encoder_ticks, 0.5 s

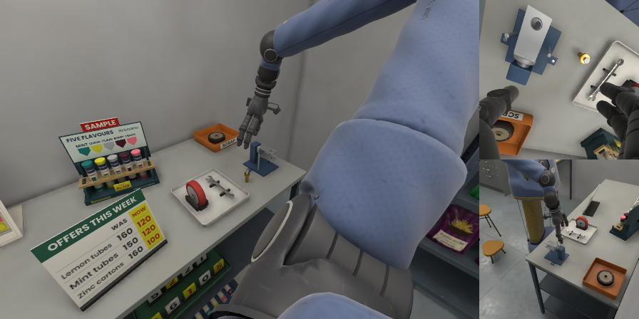R joints 23 132 -46 113 -45 34 10, 411 -780 178, 19 13 -97, -7 99 12, 120, tips 0 -72 177, 15 70 178, -15 70 178. Torso joints 595. Base. Head -62 34. Camera 92 -87 580, 39 -73 -56, -88 -47 0
2305,3555,1526,3335,1535,2439,2162,120,0,-72,177,15,70,178,-15,70,178,595,0,0,2048,1341,2433

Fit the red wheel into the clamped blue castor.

2432,3499,1424,3385,1712,2564,1860,120,0,-72,176,15,70,178,-15,71,178,595,0,0,2048,1342,2433
